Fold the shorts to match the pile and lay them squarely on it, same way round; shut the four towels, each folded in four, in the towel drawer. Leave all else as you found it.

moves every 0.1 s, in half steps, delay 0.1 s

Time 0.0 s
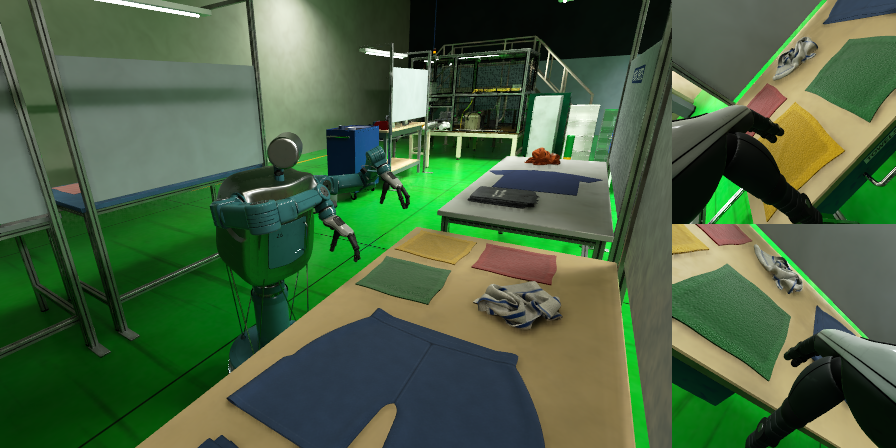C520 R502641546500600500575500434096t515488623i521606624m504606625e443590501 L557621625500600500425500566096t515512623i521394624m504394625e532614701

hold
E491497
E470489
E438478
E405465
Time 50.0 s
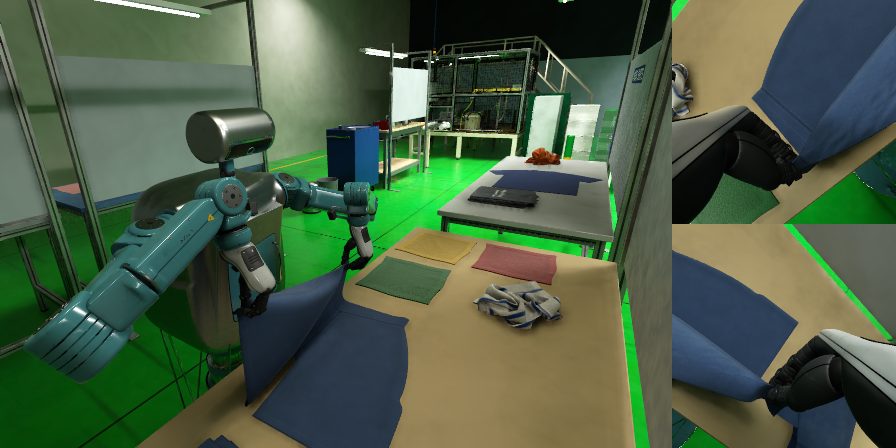C520 R453603404467592523576540448000t515537625i522551626m506550625e411581354 L504629497452582532432442546001t516465625i521449626m507449625e520604560

R493500504 L493500504 B504499501
R495500503 L495500503
R496500502 L498498501500502500500 B502500501
L498498501
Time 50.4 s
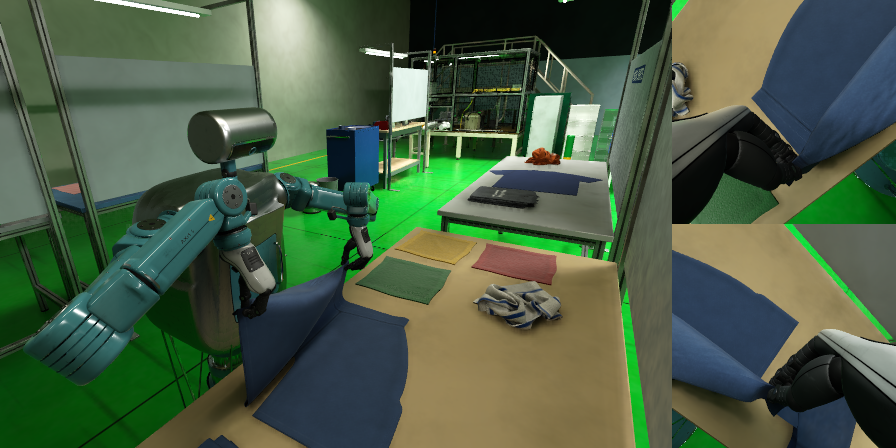C520 R453604404467592523576540448000t515537625i522551626m506550625e412581353 L504629497452582532432442546001t516465625i521449626m507449625e521604559

hold
hold
hold
hold
E495510
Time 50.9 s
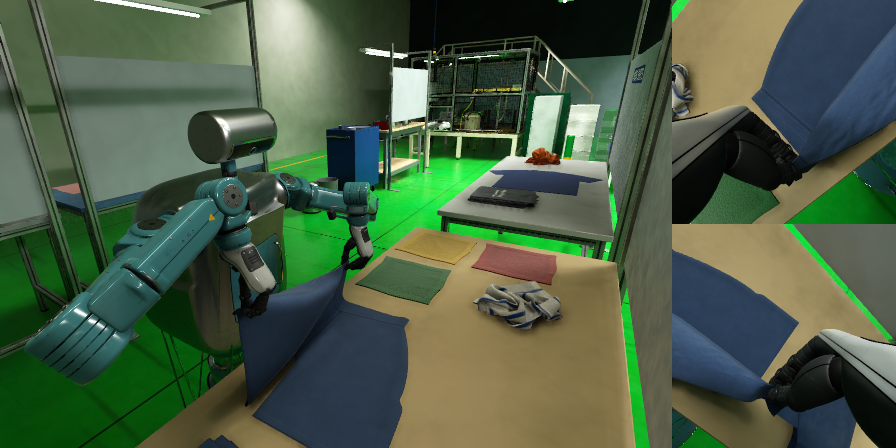C520 R453603404467592523576540449000t515537625i522551626m506550625e412581352 L504629497452582532433442546001t516465625i521449626m507449625e521604559

E485531
E473554
E468563
E475550
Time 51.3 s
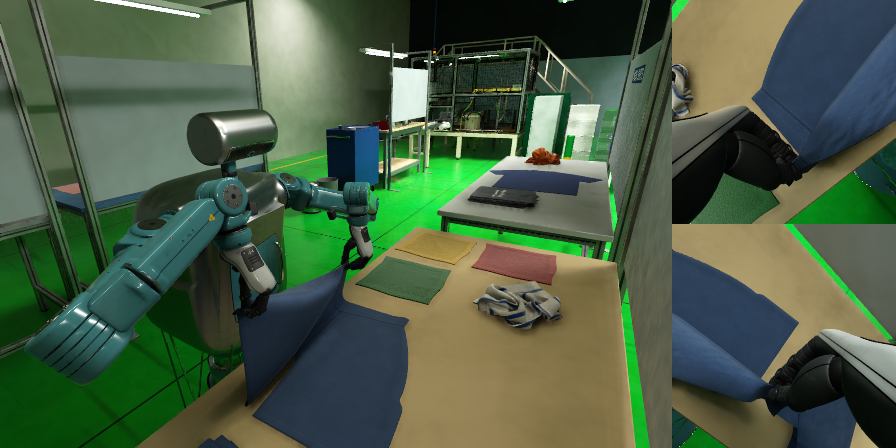C520 R454603404467592523576540449000t515537625i522551626m506550625e412581352 L504629497452582532433442546001t516465625i521449626m507449625e521604559

hold
hold
hold
hold
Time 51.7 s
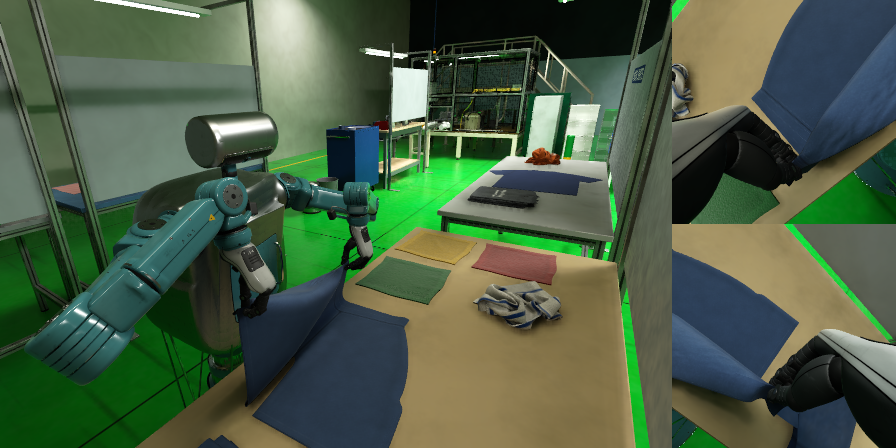C520 R454603404467592523576540449000t515537625i522551626m506550625e412581352 L504629497452582532433442546001t516465625i521449626m507449625e521604559

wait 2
R508502494501500502500 L505500497501500502500
R518504488503500505500e500498500 L510500493503500505500e505490497
R525506483504500507500e497492499 L513502491504500507500e508484494
R528508481504500507500e497490499 L517504489504500507500e507486493
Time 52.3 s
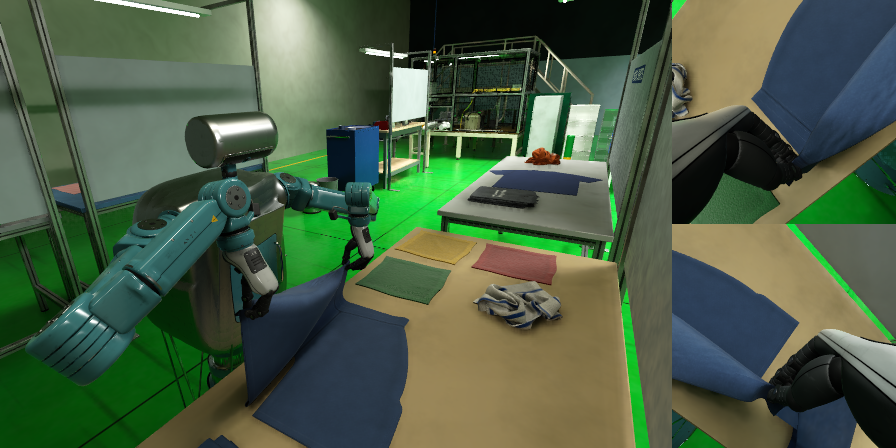C520 R455604403465591524575542449000t515537625i522551626m506550625e412581352 L505629497451581533433441546001t516465625i521449626m507449625e522603559

R533510477506500508500e500490500 L518504488506500508500e507490488
R536512475507500510500e503490501 L520504487506500508500e507488486
R541516472507500510500e510492500 L523506484507500510500e510484486
R544518472508500512500e516494502 L525508483507500510500e510480483
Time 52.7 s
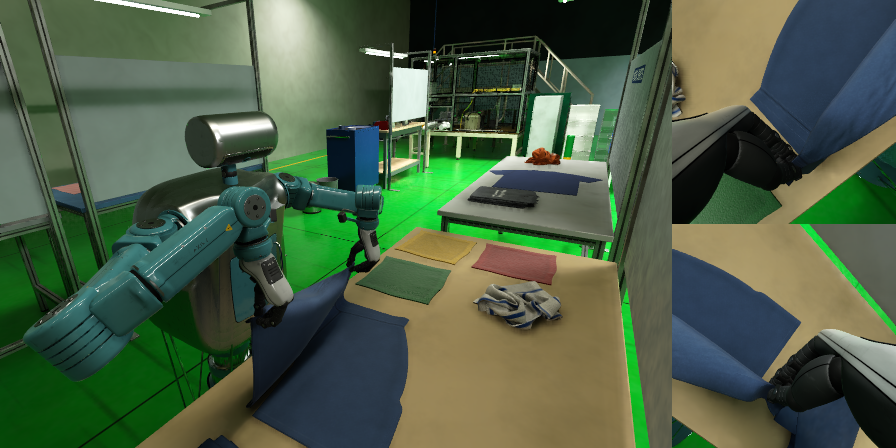C520 R462606398459587527572549451000t515537625i522551626m506550625e413579352 L508629494447576536437435543001t516465625i521449626m507449625e523600556

R546520471508500512500e519494504 L526510485508500512500e510478483
R545524470508500512500e522492504 L526512485508500512500e510478479
R545526470508500512500e525494505 L525514483508500512500e510480479
R545528470509500513500e532500507 L525514483507500510500e509480474
